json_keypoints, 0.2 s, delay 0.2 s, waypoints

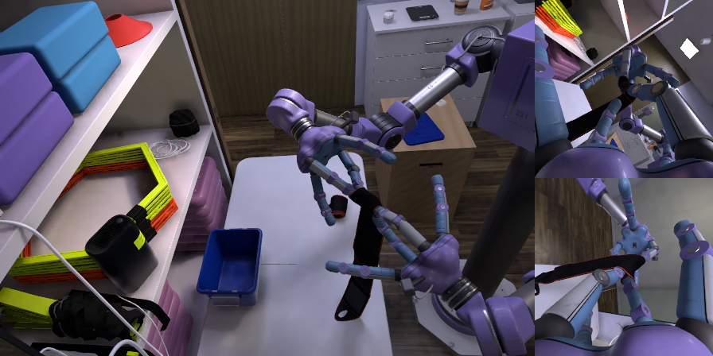R 694 -91 545, 0 93 -36, 92 14 37, 0, tips 0 -9 182, 115 0 177, 0 9 183, -115 0 177. L 699 -15 534, 0 -99 17, 24 16 96, 22, tips 0 22 180, 144 0 159, 0 -20 179, -144 0 159. Camera 1078 303 1140, -30 -66 -69, -83 54 -15
{"right": {"points": [693.9, -203.1, 587.8, 684.9, -92.5, 541.1, 703.2, -89.6, 548.6], "thumb": [0.0, -9.4, 181.7], "index": [115.4, 0.1, 177.4], "middle": [-0.1, 8.5, 183.1], "ring": [-115.3, -0.3, 177.3]}, "left": {"points": [698.9, 103.7, 514.2, 704.3, -11.2, 554.4, 694.1, -18.1, 514.1], "thumb": [0.0, 21.9, 179.5], "index": [144.5, -0.2, 158.8], "middle": [0.2, -19.8, 178.6], "ring": [-144.2, -0.3, 158.9]}}

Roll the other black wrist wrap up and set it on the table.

{"right": {"points": [693.8, -198.8, 598.8, 683.5, -88.4, 551.6, 703.7, -89.6, 548.8], "thumb": [0.0, 3.4, 174.8], "index": [115.5, 0.1, 177.0], "middle": [-0.1, -10.3, 173.3], "ring": [-115.9, -0.2, 176.8]}, "left": {"points": [697.9, 102.8, 508.8, 703.3, -11.7, 551.0, 692.8, -19.2, 508.1], "thumb": [0.0, 22.5, 178.9], "index": [145.1, -0.2, 158.4], "middle": [0.2, -22.1, 179.1], "ring": [-145.6, -0.3, 157.6]}}
